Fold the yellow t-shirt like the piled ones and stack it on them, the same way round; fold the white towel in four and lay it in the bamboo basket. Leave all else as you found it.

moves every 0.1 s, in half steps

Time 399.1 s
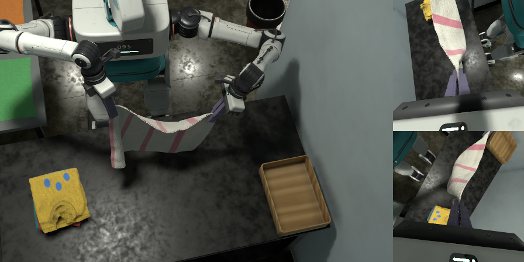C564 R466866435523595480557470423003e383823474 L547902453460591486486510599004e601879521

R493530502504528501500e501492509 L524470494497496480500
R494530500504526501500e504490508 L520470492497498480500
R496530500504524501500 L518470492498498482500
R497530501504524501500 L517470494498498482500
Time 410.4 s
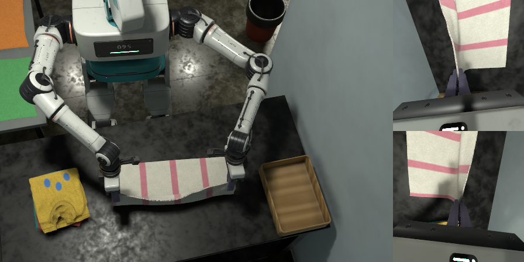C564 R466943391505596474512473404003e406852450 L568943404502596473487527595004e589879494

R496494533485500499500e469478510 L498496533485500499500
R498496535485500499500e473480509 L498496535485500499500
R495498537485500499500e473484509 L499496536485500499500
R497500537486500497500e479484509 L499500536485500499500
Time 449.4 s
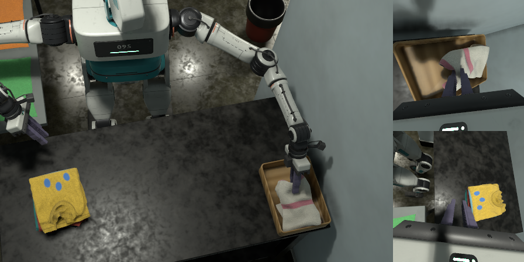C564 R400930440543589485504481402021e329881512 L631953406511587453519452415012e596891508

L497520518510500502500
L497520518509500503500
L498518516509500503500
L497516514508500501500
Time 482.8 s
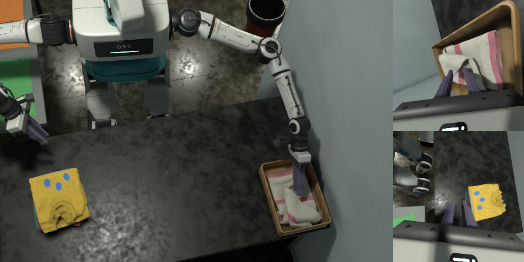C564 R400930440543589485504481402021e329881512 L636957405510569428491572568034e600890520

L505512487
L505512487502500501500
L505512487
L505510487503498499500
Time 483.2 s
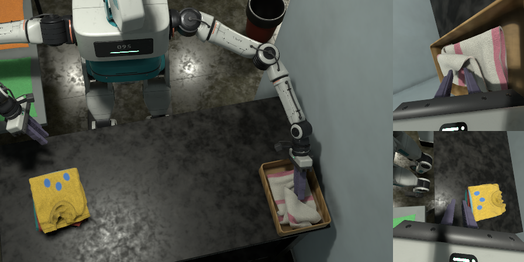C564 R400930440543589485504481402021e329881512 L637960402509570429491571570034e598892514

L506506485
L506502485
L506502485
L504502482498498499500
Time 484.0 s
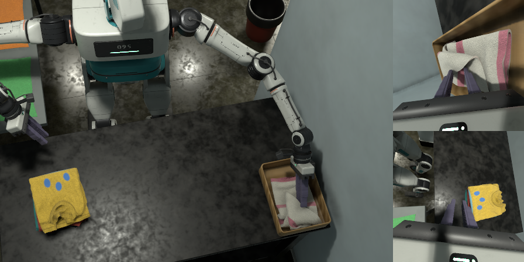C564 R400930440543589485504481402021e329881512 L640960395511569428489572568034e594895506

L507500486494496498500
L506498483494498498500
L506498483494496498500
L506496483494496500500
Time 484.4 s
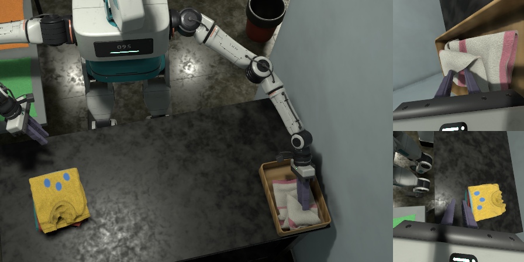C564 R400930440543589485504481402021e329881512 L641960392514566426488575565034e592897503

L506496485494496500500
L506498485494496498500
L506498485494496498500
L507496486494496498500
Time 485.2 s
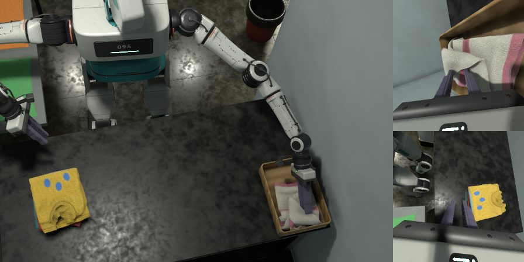C564 R400930440543589485504481402021e329881512 L643959388517562423487579560034e589899499

L493498489498494499500
L492500486497494501500
L493500485496494500490
L497502486496492499490
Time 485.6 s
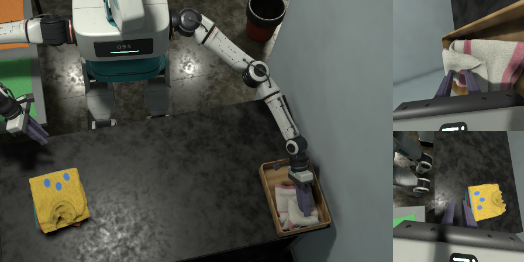C564 R400930440543589485504481402021e329881512 L641959385522560423484580558034e589898499

L498502489496492499490e498490495
L496502492498494499500e499490497
L499500497500498500496
L500500500500500500500
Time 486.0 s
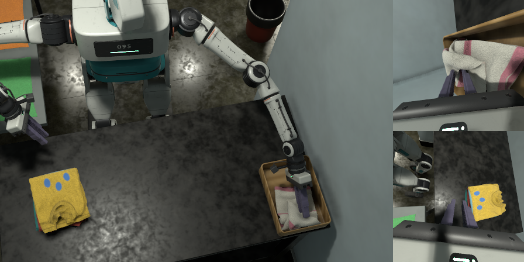C564 R400930440543589485504481402021e329881512 L641959383524559423482581556021e589897498

L500502500500500500490
L500502500500500500490
L501502498500500500497
hold
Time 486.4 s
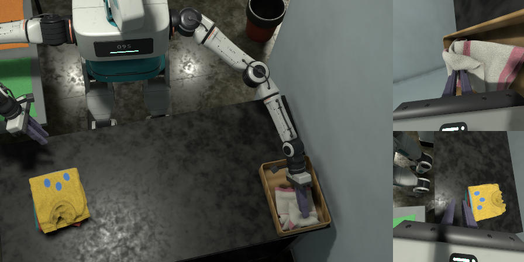C564 R400930440543589485504481402021e329881512 L641959383524559423482581556012e589897498

hold
L500500500
L500500500500500500494
L501500498500500500494
hold
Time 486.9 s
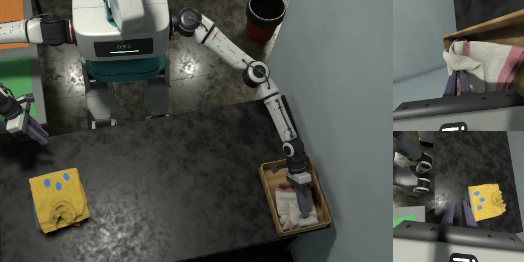C564 R400930440543589485504481402021e329881512 L641959383524559423482581556009e589897498

hold
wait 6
L499504502
L499508504502502501500
L500510506504502501500
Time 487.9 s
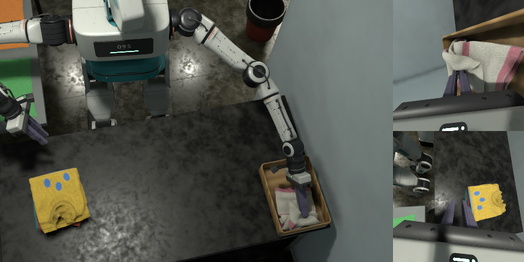C564 R400930440543589485504481402021e329881512 L641959384524559423482580557009e589898498

L499512508506502502500
L499510508506502500500
L497510507506502500500
L498506510506500502500
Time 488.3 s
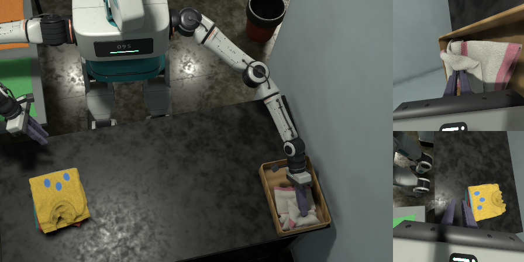C564 R400930440543589485504481402021e329881512 L641961385522563425482578560008e589897498

L498506512506500502500
L499504515506502502500
L498504516507502503500
L496504516507502503500
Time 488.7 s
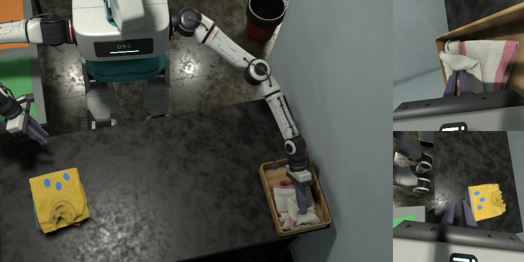C564 R400930440543589485504481402021e329881512 L640962388521566428482575563008e591896500

L497504518508502501500
L497502518508502501500
L498502516507500503500
L496502516509500503500
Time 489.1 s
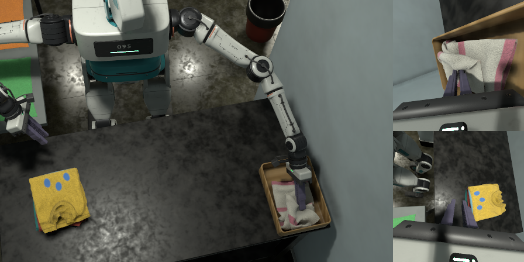C564 R400930440543589485504481402021e329881512 L640962392519570431481571567008e592894502

L496502518509502503500
L496502518509502503500
L496502516508502501500
L496502516508502501500
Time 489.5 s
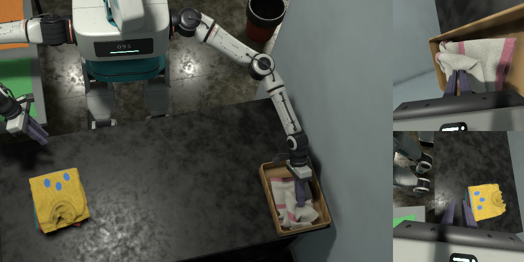C564 R400930440543589485504481402021e329881512 L639962395517574435481567571008e594892503

L498502516507502503500
L496502516507500503500
L496502516507500503500
L497502514506502502500
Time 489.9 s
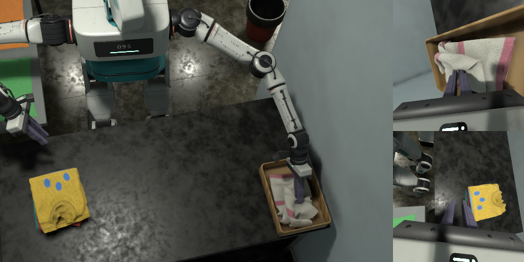C564 R400930440543589485504481402021e329881512 L638962399516577439480563575008e595891505

L497502514506502500500
L498502512
L498502510504502501500
L497502509506502502500
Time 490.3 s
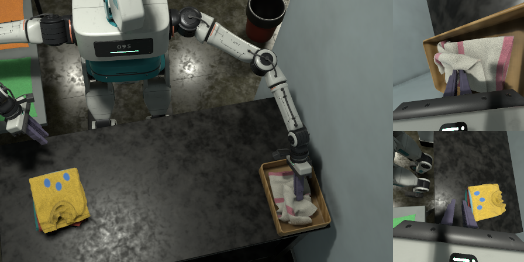C564 R400930440543589485504481402021e329881512 L638963402515580441481561577008e595890506

L497502509
L498502506
hold
hold
hold
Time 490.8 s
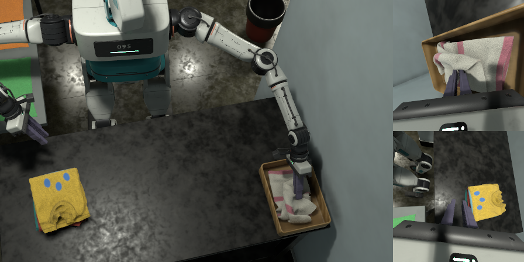C564 R400930440543589485504481402021e329881512 L637963403514581442481559578008e596890507

L501500498502500501513
L502496494502500501528
L503494493
L501494492500500500531
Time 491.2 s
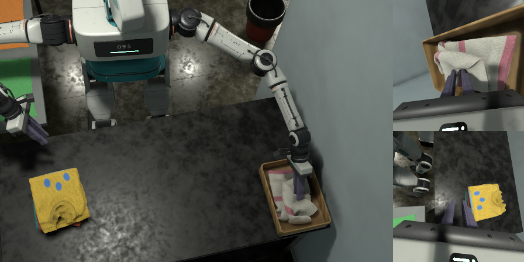C564 R400930440543589485504481402021e329881512 L638962402514581443481559579016e595890506

L500492496498500499500
L500494500496500499500e506488507
L500490504496500499500e509488516
L500484506496500499500e510494525
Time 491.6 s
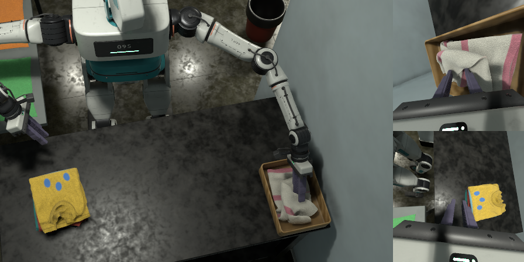C564 R400930440543589485504481402021e329881512 L638960402515580441481560577039e596888507

L499482508494500500500e512490524
L498482510e511488523
L498484510496500499500
L499490508496500499500
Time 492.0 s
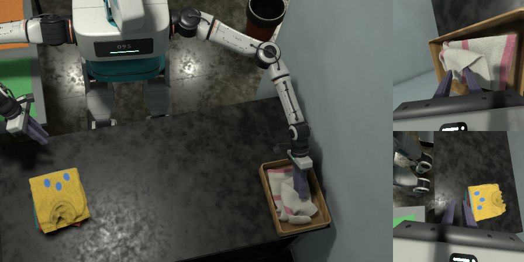C564 R400930440543589485504481402021e329881512 L637957404515578439482563576039e598886513

L499494504
hold
hold
hold
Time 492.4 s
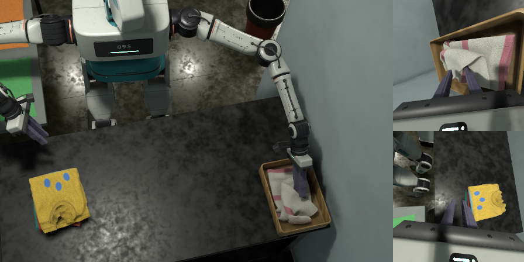C564 R400930440543589485504481402021e329881512 L637956404515577438482564575039e599886514

L498498506496504499500
L497494509494508500500
L494494515496508500500
L490494515496508499500
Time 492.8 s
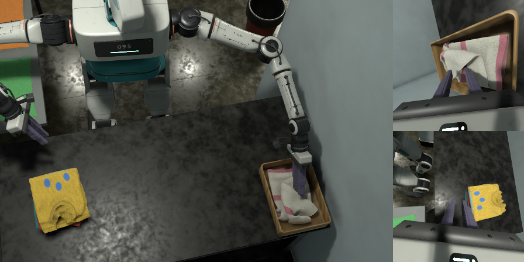C564 R400930440543589485504481402021e329881512 L636955407512575435486567573039e600886518

L489494517494508498500
L489494519494508500500
L489496519496508500500
L487496517496508500500
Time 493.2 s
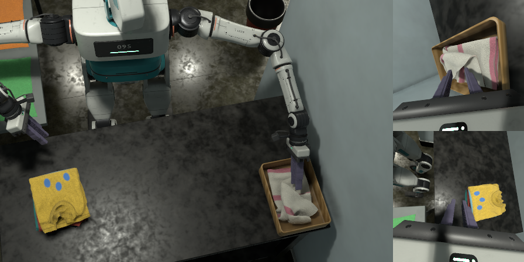C564 R400930440543589485504481402021e329881512 L633953411509572431491570571039e602885525

L486496516494508500500
L486498516494508498500
L487500512
L490502509499502502500
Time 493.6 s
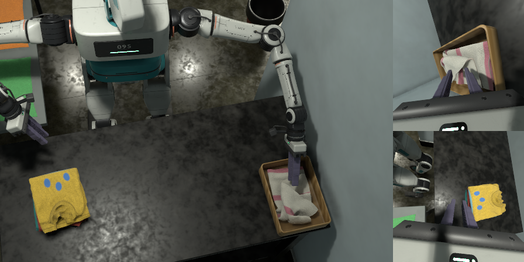C564 R400930440543589485504481402021e329881512 L631953414507569428494572569039e603884530

L495502507
L497500503500502500500
hold
hold
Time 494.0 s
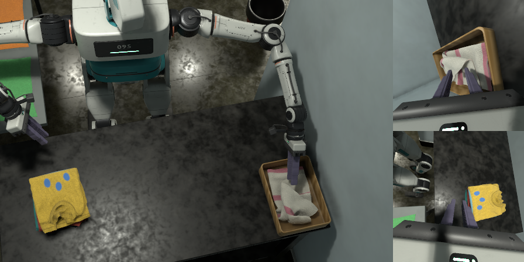C564 R400930440543589485504481402021e329881512 L630953415506569428495572569039e603884531

L501508498502502501500
L500514496504504500500
L500516494506504500500
L501514492506504500500
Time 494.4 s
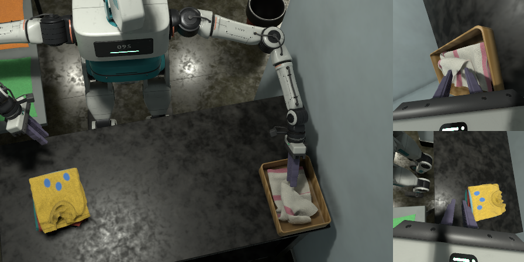C564 R400930440543589485504481402021e329881512 L630956414504572431496569572039e602885528

L499512491504506500500
L499512491504506501500
L500510489504506501500
L498510489503504499500
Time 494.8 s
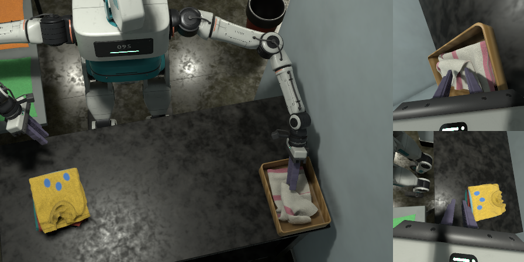C564 R400930440543589485504481402021e329881512 L630958411500574433499567574039e601887524

L499508487501502498500
L500504487500502500500
L499500487
L497500486498500499500
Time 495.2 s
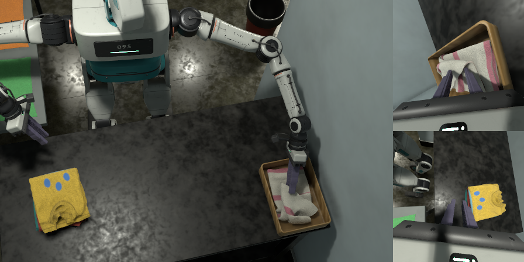C564 R400930440543589485504481402021e329881512 L629959408499574433501567574039e601888520

L499498485496500499500
L499500485496500500500
L497498486496500500500
L498498489494500500487
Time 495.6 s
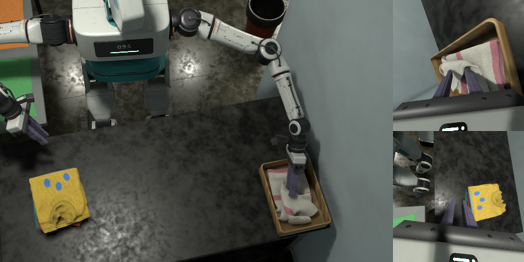C564 R400930440543589485504481402021e329881512 L629959405499572430501570572039e600890518

L499496491
L500496494500500500477
L499498497500500500500
L499502502500500500492
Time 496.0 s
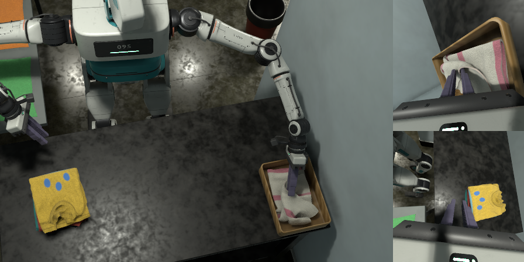C564 R400930440543589485504481402021e329881512 L629958404499571429501571571007e600890518

L500504506
L500504506500500500495
L500502504
L500502504
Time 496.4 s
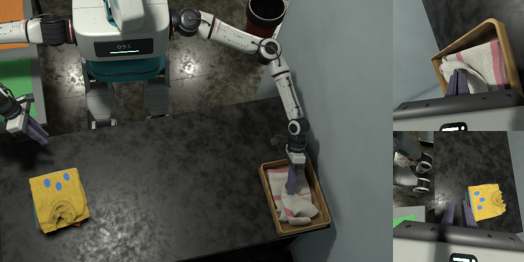C564 R400930440543589485504481402021e329881512 L629959405499571429501571571003e600890519

L500502506
L500502504
L501502503
hold
hold
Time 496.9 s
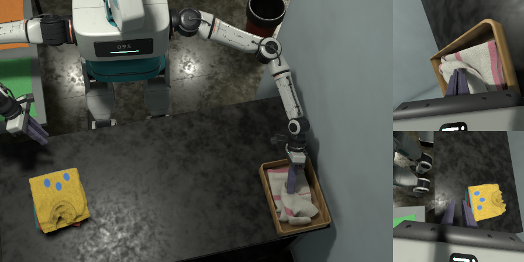C564 R400930440543589485504481402021e329881512 L629959406499571429501571571003e600890520

hold
hold
L499498504500496500500
L497496507500490500500
L498492510500488500500
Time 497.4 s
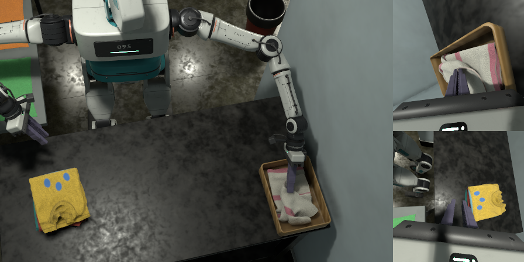C564 R400930440543589485504481402021e329881512 L628959407503571430497570571003e601889521

L498492510500488500500
L496494511502488501500
L496494511502486501500e505480510
L493496512502486501500
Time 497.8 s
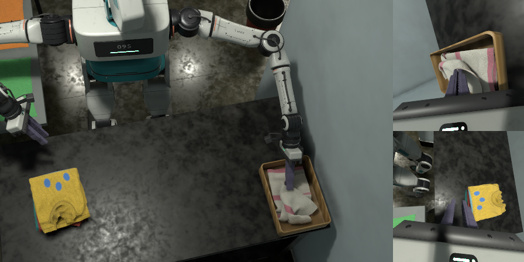C564 R400930440543589485504481402021e329881512 L628957410510572431490570571003e602885525

L493496512502484501500
L493498514504484501500
L493496514504482501500
L492496516504482501500
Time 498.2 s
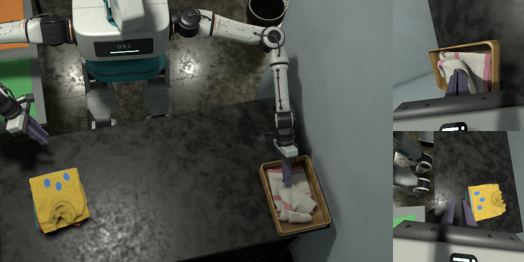C564 R400930440543589485504481402021e329881512 L626957413518573434481568571003e602883527

L492494516505482504500
L492498516505482504500
L491498514506482502500
L491498514506480502500
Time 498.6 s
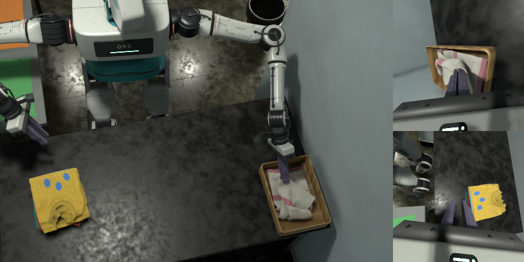C564 R400930440543589485504481402021e329881512 L624956416525576440471565570003e603882528

L491498514506480502500
L491500514507482505500
L491502514509484505500
L490504515509484505500
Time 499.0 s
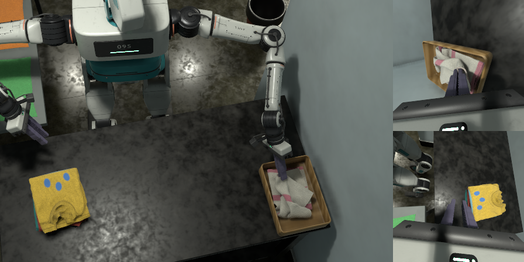C564 R400930440543589485504481402021e329881512 L622956419531580448460560569003e603882527

L491502514507482505500
L491502514509482505500
L491502512509484505500
L491502512509486505500
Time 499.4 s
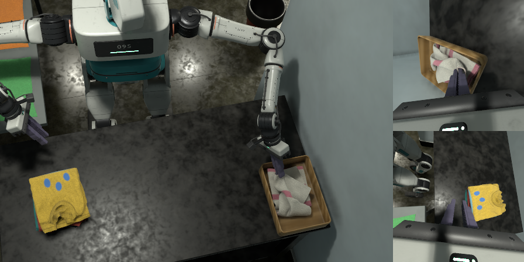C564 R400930440543589485504481402021e329881512 L620956422534583456450555566003e602882525

L491502512508486507500
L492504510506486507500
L492504510506486507500
L492504510508488507500
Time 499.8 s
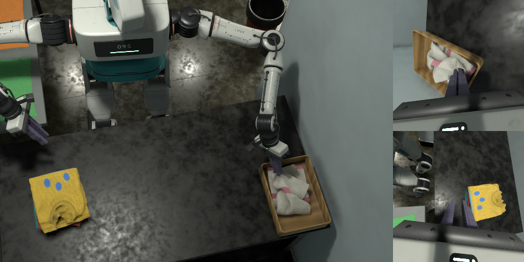C564 R400930440543589485504481402021e329881512 L618957425533587465439548563003e602882522

L495504509508488507500
L495504509506490507500
L495504507504490506500
L495504507505490504500
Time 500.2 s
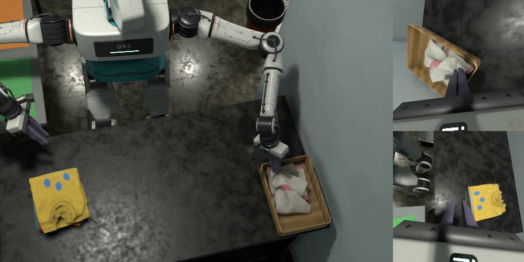C564 R400930440543589485504481402021e329881512 L617958426532590471433544561003e601882520

L496504505505492504500
L499502504503496503500
hold
hold
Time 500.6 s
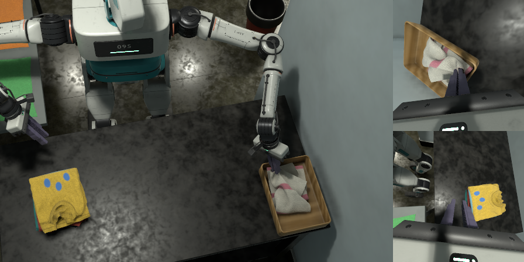C564 R400930440543589485504481402021e329881512 L617958427531591474430541559003e601882518

L500484500e502486501
L501468498e501482503
L501460498e500490504
L502460501
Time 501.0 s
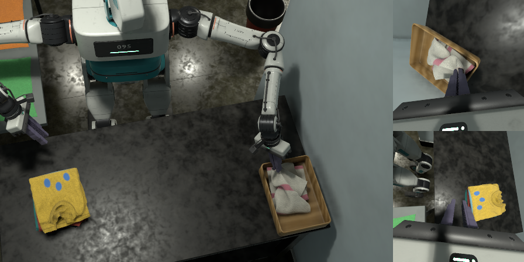C564 R400930440543589485504481402021e329881512 L617951427531591474431541559003e601880519

L504460501
L503454499
L503452499
L503450499
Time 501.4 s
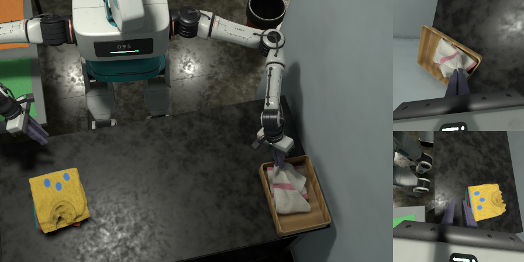C564 R400930440543589485504481402021e329881512 L618941427531591474430541559003e601878519

L503448499501504503500
L501446498501506503500
L501444498499506502500
L501442498499508502500
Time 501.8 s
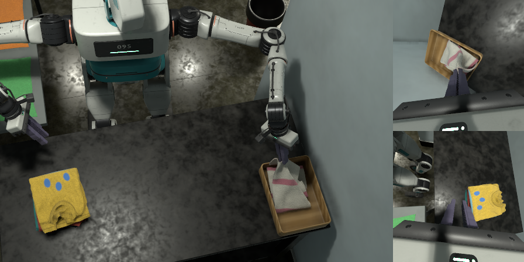C564 R400930440543589485504481402021e329881512 L618929426528592472433540562003e601876520

L501440498499508502500
L501440498501508503500
L499438497501508503500
L498436499499508502500e497480497
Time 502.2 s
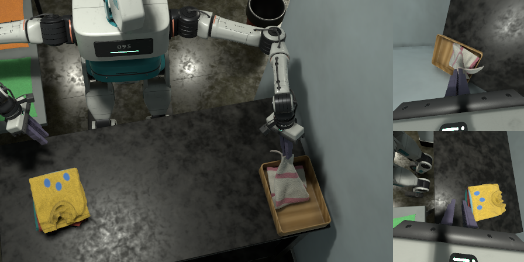C564 R400930440543589485504481402021e329881512 L618915426525592470436539567003e601873519

L497434501499508502500e496474494
L496432499501510503500
L494434500501510503500
L495434502499508502500
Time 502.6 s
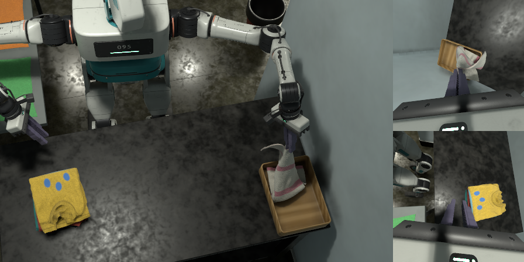C564 R400930440543589485504481402021e329881512 L617900426521593468440538571003e599868517

L493430502499508502500
L489430502501508503500
L486430503501508503500
R500500500501498498503 L486430503499508502500
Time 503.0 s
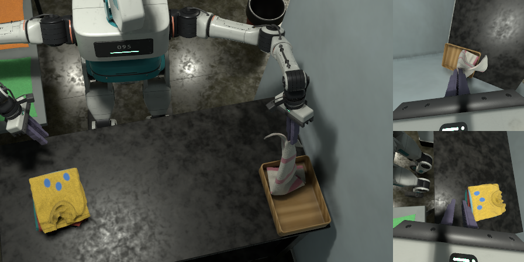C564 R400930440543589485504481402021e329881512 L614885427517593467444537574003e597862513

R504494500500498494500 L481430506499508502500
R510488497502500490506 L474432505499508502500
R512484496502500488500 L469434508500508500500e485464488
R514482497502500488503 L465438508502510501500e483464489
